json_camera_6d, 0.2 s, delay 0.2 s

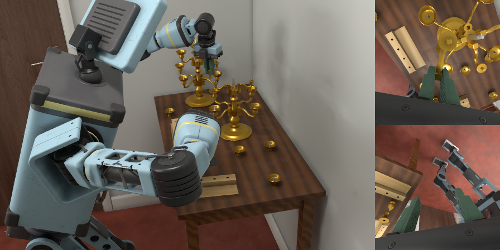R -11 152 1345, -20 76 62, -61 40 -68, 60. L 94 -224 1846, 13 82 56, 83 22 -51, 11. Base. Camera 1055, -8 -86 -50
{"right": {"position": [-0.011, 0.152, 1.345], "rotation": [0.767, 0.516, -0.382, -0.611, 0.402, -0.682], "gripper": 0.060}, "left": {"position": [0.094, -0.224, 1.846], "rotation": [0.543, -0.529, 0.652, 0.830, 0.220, -0.513], "gripper": 0.011}, "base": [0.000, 0.000, 0.000]}

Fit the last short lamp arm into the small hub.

{"right": {"position": [-0.010, 0.153, 1.345], "rotation": [0.767, 0.517, -0.382, -0.610, 0.402, -0.683], "gripper": 0.060}, "left": {"position": [0.169, -0.231, 1.900], "rotation": [0.091, -0.597, 0.797, 0.992, -0.015, -0.124], "gripper": 0.000}, "base": [0.000, 0.000, 0.000]}
